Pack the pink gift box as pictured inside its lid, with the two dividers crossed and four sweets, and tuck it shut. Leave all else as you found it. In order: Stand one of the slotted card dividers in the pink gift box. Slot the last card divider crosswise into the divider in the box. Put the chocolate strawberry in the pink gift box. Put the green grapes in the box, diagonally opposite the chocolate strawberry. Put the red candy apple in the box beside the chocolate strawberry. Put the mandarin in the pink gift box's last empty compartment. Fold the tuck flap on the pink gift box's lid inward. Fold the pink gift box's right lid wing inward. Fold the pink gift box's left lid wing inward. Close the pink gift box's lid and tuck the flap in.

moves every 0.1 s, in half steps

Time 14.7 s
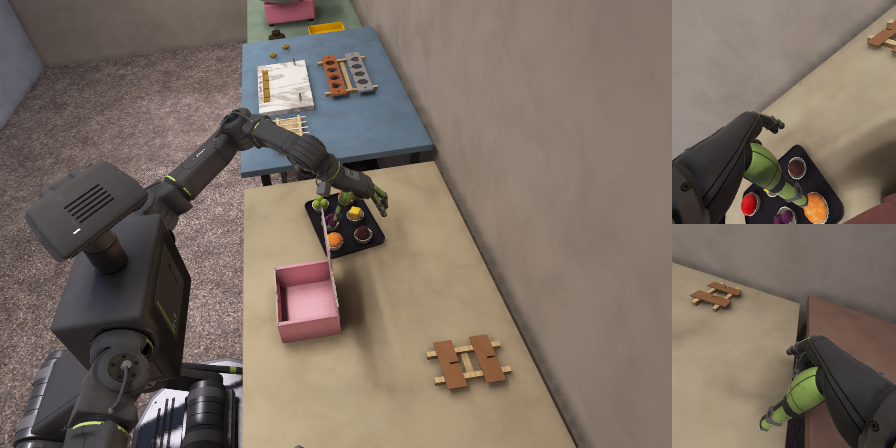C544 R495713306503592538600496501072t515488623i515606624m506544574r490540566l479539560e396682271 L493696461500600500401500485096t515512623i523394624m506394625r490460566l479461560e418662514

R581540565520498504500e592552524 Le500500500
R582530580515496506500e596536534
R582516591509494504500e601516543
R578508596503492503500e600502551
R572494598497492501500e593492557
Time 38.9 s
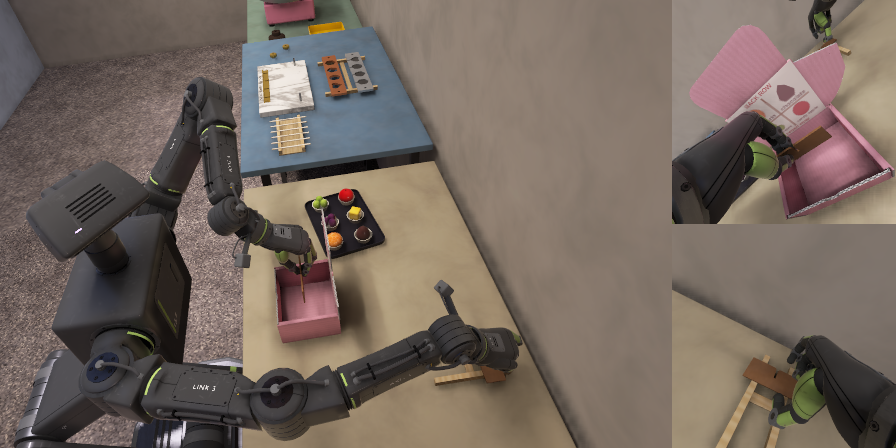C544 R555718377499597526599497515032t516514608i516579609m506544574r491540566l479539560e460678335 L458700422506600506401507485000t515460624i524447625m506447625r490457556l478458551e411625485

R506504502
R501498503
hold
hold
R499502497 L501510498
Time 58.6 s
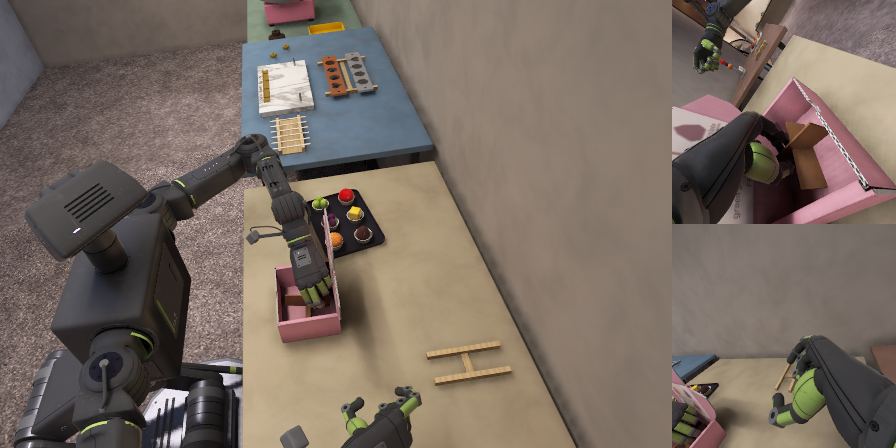C544 R498675336501548588596474514032t516514609i515579609m506543574r490540566l479539560e406683273 L465720416527596491486513598015t515468624i524438626m507438625r490459563l479461559e422682514

Lr500500502l500500501
hold
hold
L497496501501500498500r500501501
L497494501503500499500
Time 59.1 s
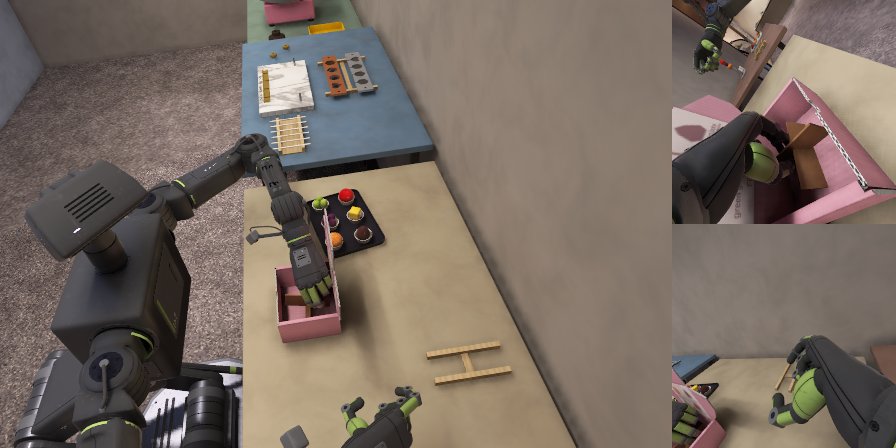C544 R498675336501548588596474514032t516514609i515579609m506543574r490540566l479539560e406684273 L465720416528596491487513598015t515468625i524438626m507438625r490460566l479461559e422682514

L499492502505500498500
L499492502505502498500
L499494502
L499494502
hold
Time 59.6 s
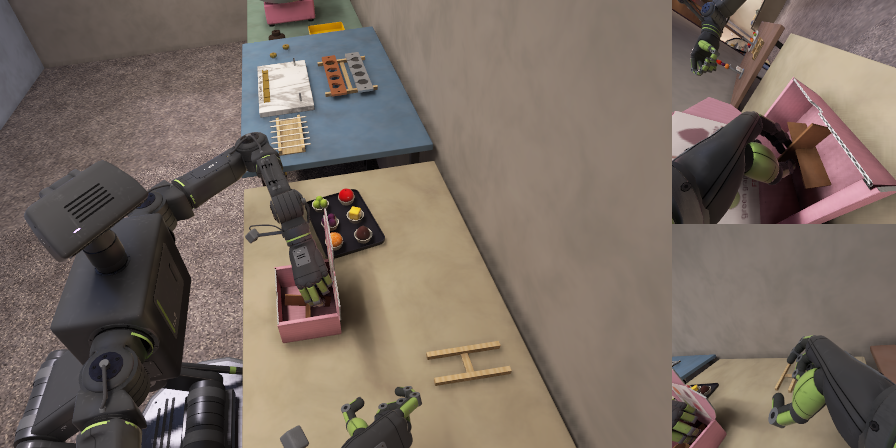C544 R498675336501548588596474514032t516514609i515579609m506543574r490540566l479539560e406684273 L466718416528596494488510599015t515468625i524438626m507438625r490460566l479461559e423681513

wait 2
Lt500494500i500507500m500505500
L499496502503500499500
Lt500494500i500507499m500505500
Lt500494500i499507499m500505500
Lt500495500m500505500
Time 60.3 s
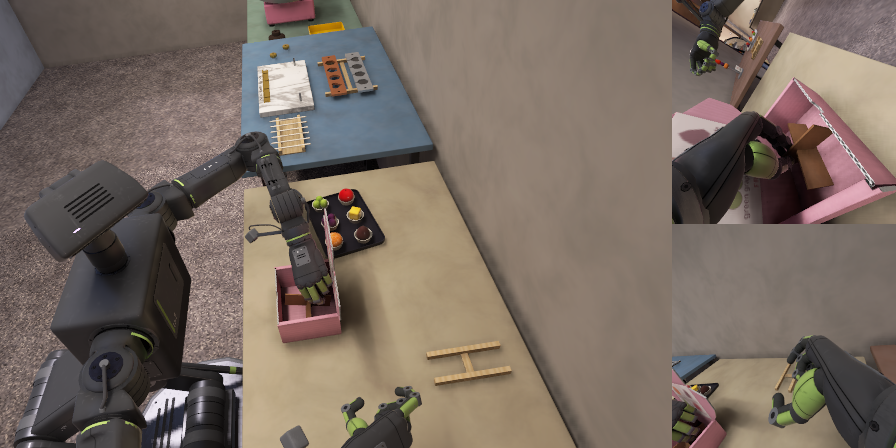C544 R498675336501548588596474514032t516514609i515579609m506543574r490540566l479539560e406683273 L466718416529596495488509599001t515462625i524446626m507444625r490460566l479461559e423680513

Lt500499500i500501500m500503500
Lt501490496i499503498m499503498r500500499
Lt503481492i498507496m499507495r500500497l500500497
Lt503475489i497511495m499510494l501500497
Lt503477490r500500497
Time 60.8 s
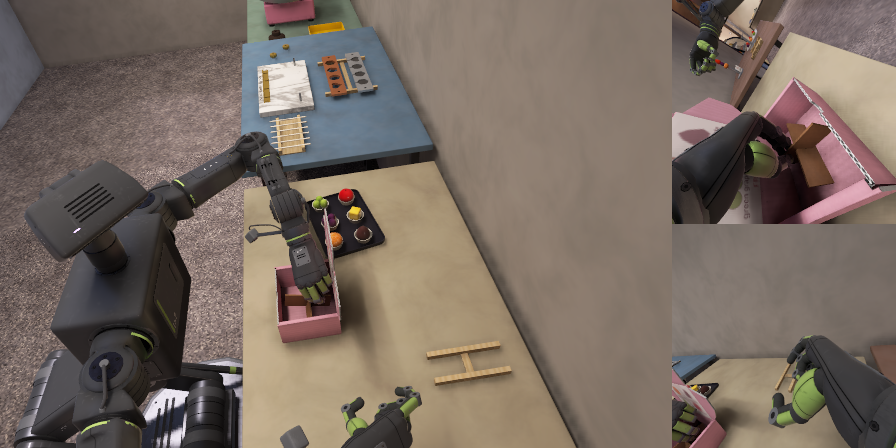C544 R498675336501548588596474514032t516514609i515579609m506543574r490540566l479539560e406684273 L466718416529596495488509599000t515459624i524447625m507446625r490460563l479461557e423680513

L497498501r500500497l501499498
L496498500499500497500l500500498
L493496501498500495500r500500497l500500498
L490496503497500490500r500500497l500500498
L487494501497502486500
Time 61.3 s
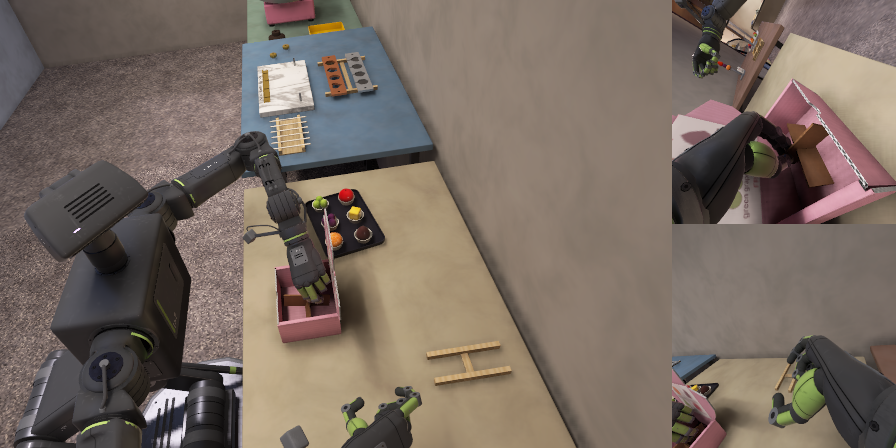C544 R498675336501548588596474514032t516514609i515579609m506543574r490540566l479539560e406683273 L465718416532594494488511599000t515459624i524447625m507446625r490460559l479460554e422680514

L487494501499502487500r500499498l500499498
L489494500498500488500
hold
L497498501499500497500r499499499l500499499
hold
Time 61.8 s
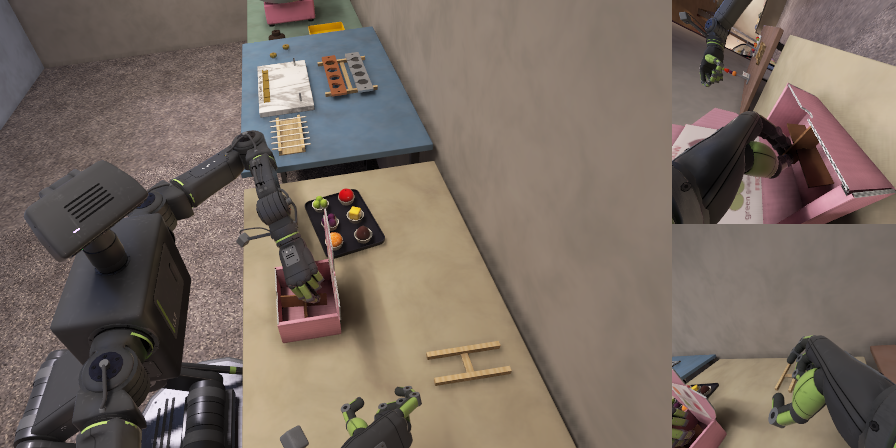C544 R498675336501548588596474514032t516514609i515579609m506543574r490540566l479539560e406684273 L463717416540591492490513599000t515459624i524447625m507446625r490459557l478459552e420681516

hold
L501498503r500499499
L505498504
L509498504
L511500504
L507502503
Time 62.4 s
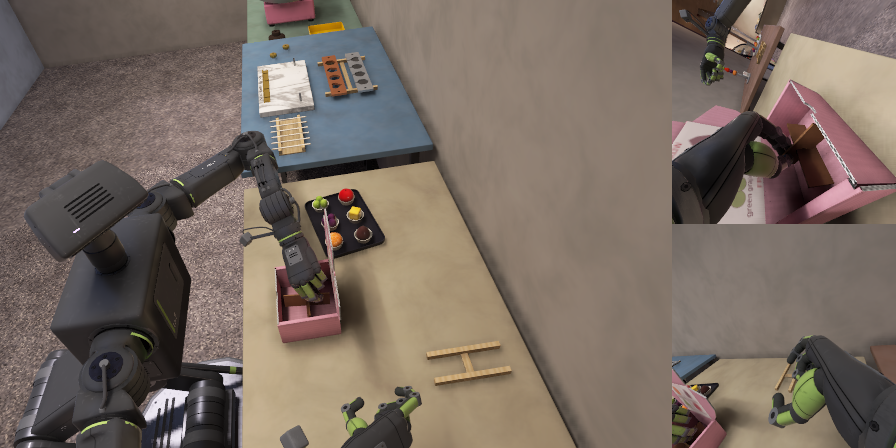C544 R498675336501548588596474514032t516514609i515579609m506543574r490540566l479539560e406683273 L465717417540591492489513599000t515459624i524447625m507446625r490458556l478459551e420681515

hold
L497502501
L494502500
L493502501
L493500501
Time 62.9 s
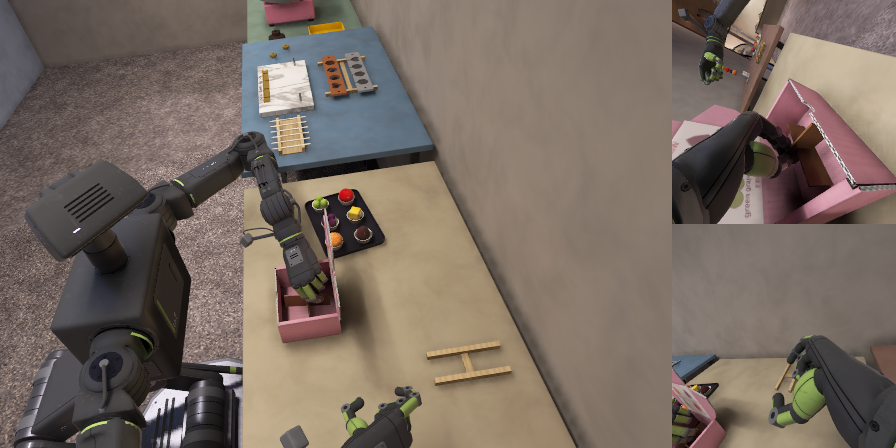C544 R498675336501548588596474514032t516514609i515579609m506543574r490540566l479539560e406683273 L465718416540591492490513599000t514459624i524447625m507446625r490458556l478459551e420682516

hold
L497500501
hold
hold
L497502501
L497504501
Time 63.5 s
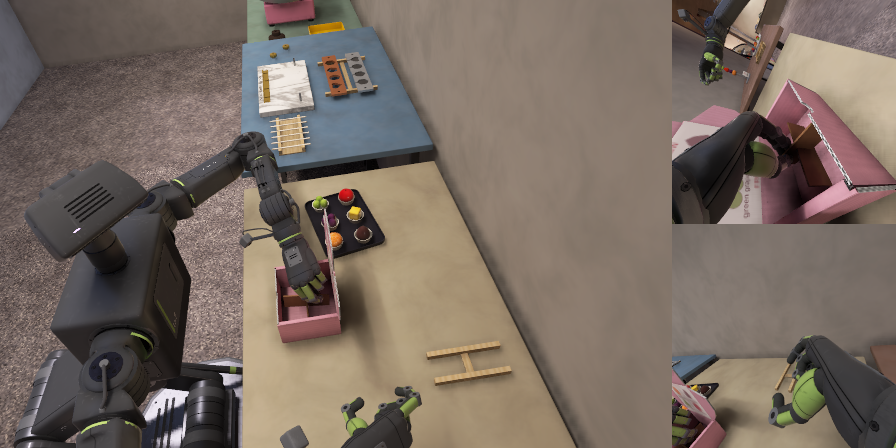C544 R498675336501548588596474514032t516514609i515579609m506543574r490540566l479539560e406683273 L465718416540591492490513599000t514459624i524448625m507446625r490458556l478459551e420682516

L499506502
L499508502
hold
hold
L499502502
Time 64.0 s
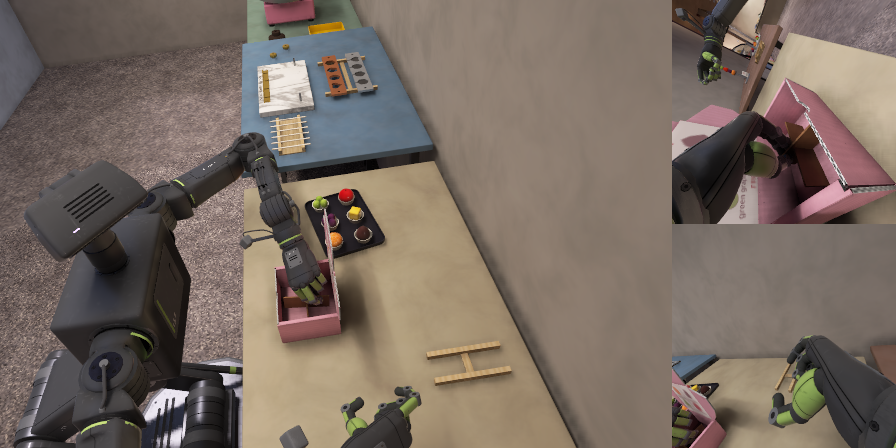C544 R498675336501548588596474514032t516514609i515579609m506543574r490540566l479539560e406683273 L464719416540591492490513599000t514459624i524447625m507446625r490458556l478459551e420682516

hold
hold
hold
L499504502
L499506502
L501508503
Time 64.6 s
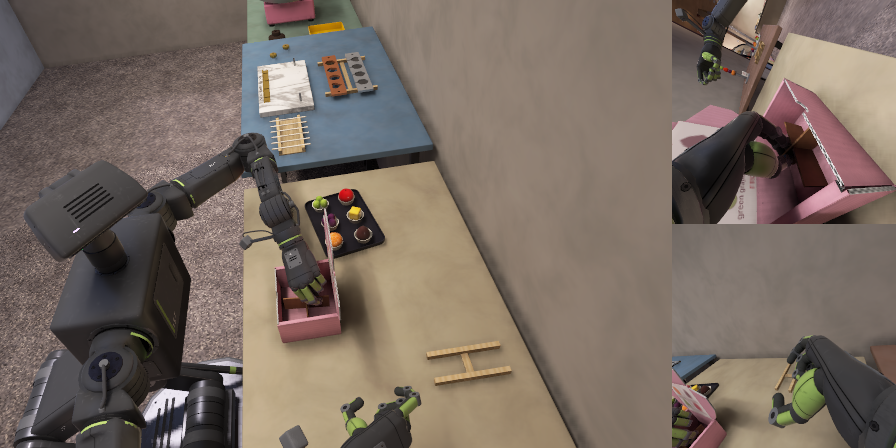C544 R498675336501548588596474514032t516514609i515579609m506543574r490540566l479539560e406683273 L464719416540591492490513599000t514459624i524448625m507446625r490458556l478459551e420683516

L501508503
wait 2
L503510503
L503512503
L503514503t504479491r500499499
hold
L503514503
hold
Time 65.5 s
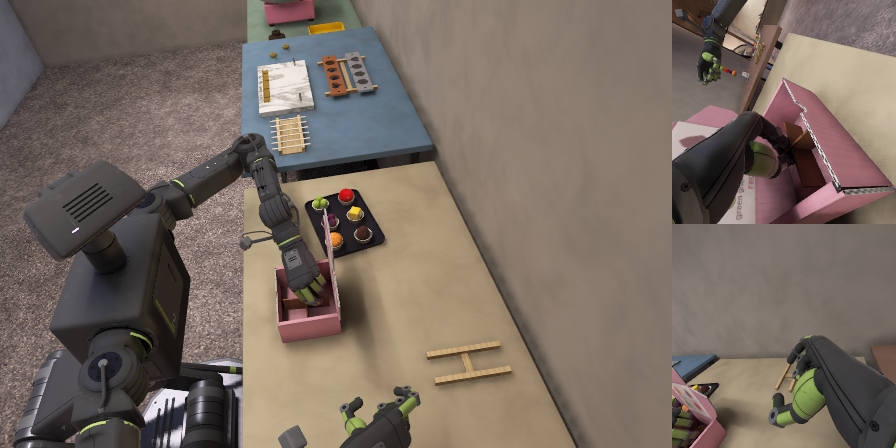C544 R498675336501548588596474514032t516514609i515579609m506543574r490540566l479539560e406683273 L464720416541591492490514599000t514459624i524448625m507446625r490457556l478459551e420683516

hold
L499506502500500500500
L497500503
hold
L499500502
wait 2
Lt502489496i499506498m499505497
Lt499500500i500501500m500501500
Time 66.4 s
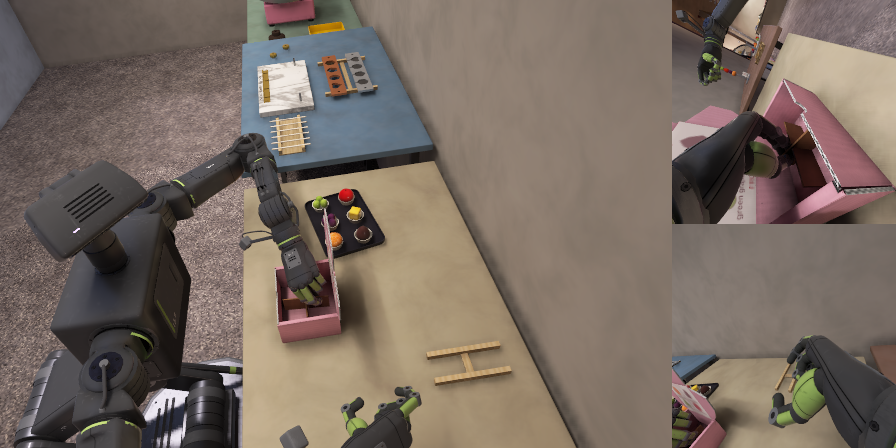C544 R498675336501548588596474514032t516514609i515579609m506543574r490540566l479539560e406684273 L464719416541591492490514599000t514460624i524447625m507445625r490457556l478459551e420683516

Lt500502500i500498500m500498500
Lt500504500i500496500m500496500
Lt501506500i500492500m500493500r500501502l500501502
Lt501507500i500491500r500503503l500501504
Lt501504500i500495500m500497500r500502506l500501503
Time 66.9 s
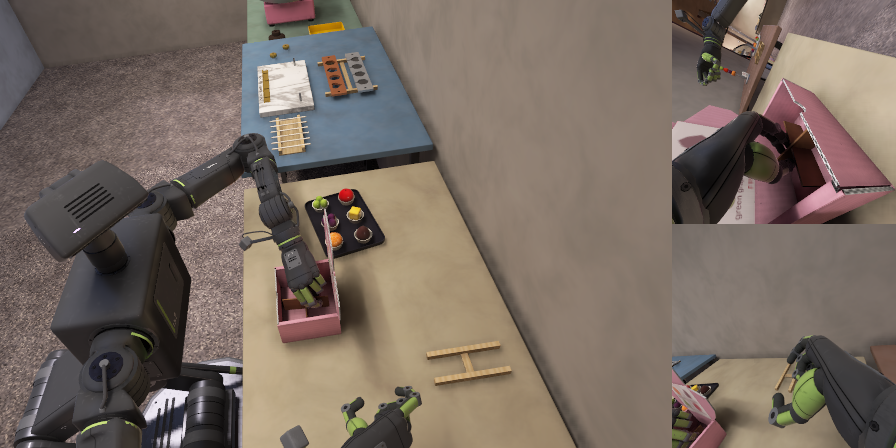C544 R498675336501548588596474514032t516514609i515579609m506543574r490540566l479539560e406684273 L464720416541591492490513599014t515467624i524438625m507438625r490459558l478460554e420683516

Li500499500r500501504l501501505
L497496501l501501504
L497492501r500500502l501501504
L497480501r500500502l500500502
L497466501r500500502
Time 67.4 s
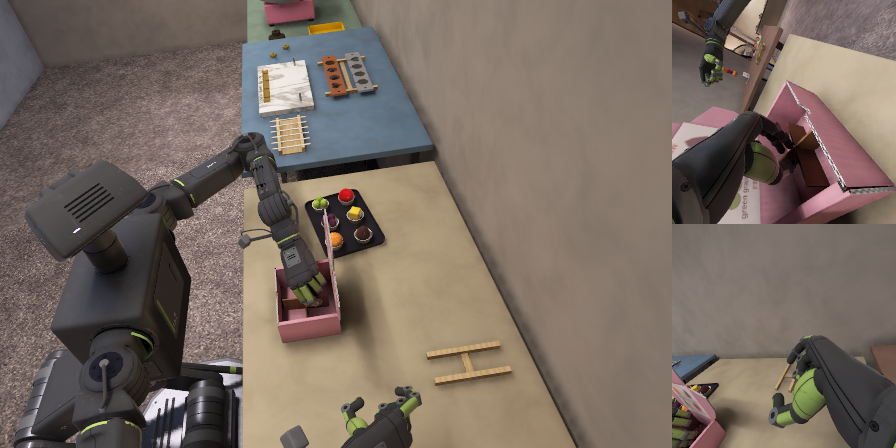C544 R498675336501548588596474514032t516514609i515579609m506543574r490540566l479539560e406684273 L464717416541591492490513599014t515468624i524439625m507438625r490460563l479461559e420682516

L496452500498502506500r500500502l500500501e502472494
L489440500498502514500r500500502e501462496
L485436500499502519500r500500502
L483442500497504523500
L486456498496504520500
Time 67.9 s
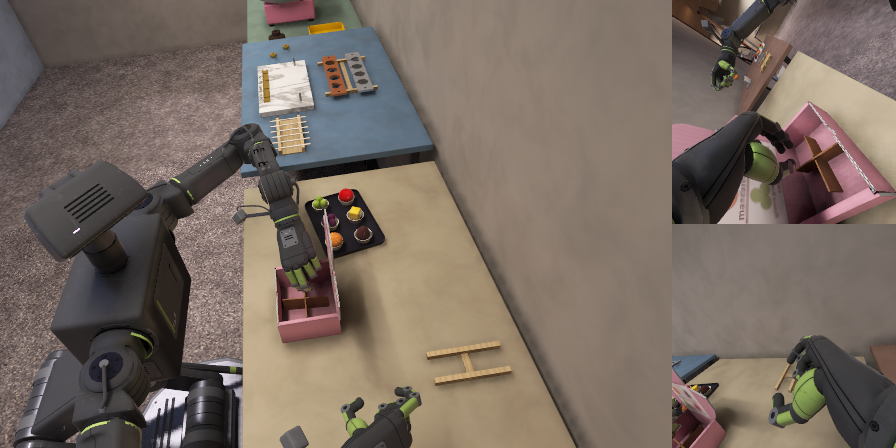C544 R498675336501548588596474514032t516514609i515579609m506543574r490540566l479539560e406684273 L460702416526596489490514599014t515468624i524439625m507438625r490460566l478461560e421674514

L489474500499502513500
L494490500500500506500
L497496501
hold
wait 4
L499500502
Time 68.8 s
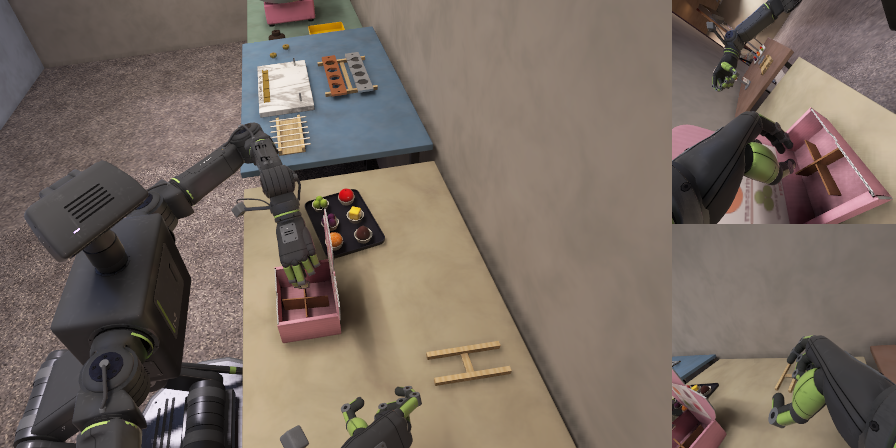C544 R498675336501548588596474514032t516514609i515579609m506543574r490540566l479539560e406684273 L459700416522597489490514599014t515468624i524439625m507438625r490460566l478461560e421673513

hold
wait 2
Lt500501501i500498501m500501500
Lt500510502i499487503m499507496
Lt500526502i497472502m498518477
Lt500537499i494464498m499516461
